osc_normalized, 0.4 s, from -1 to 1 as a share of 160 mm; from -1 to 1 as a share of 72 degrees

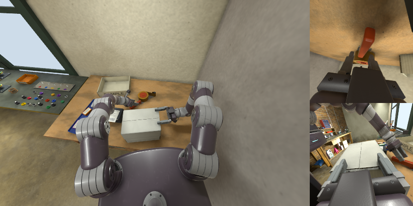R 384 -78 208, -2 100 -4, 100 2 0, 94. L 637 95 65, 39 -54 -75, 78 62 -4, 45. Base. Camera 16 -10 860, 60 -8 -80, -13 -99 0

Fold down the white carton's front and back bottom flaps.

[0.000, -0.001, 0.002, 0.000, 0.000, 0.000, -1.00, 0.008, -0.009, -0.010, 0.013, -0.010, -0.011, 0.04, 0.000, 0.000, 0.000]
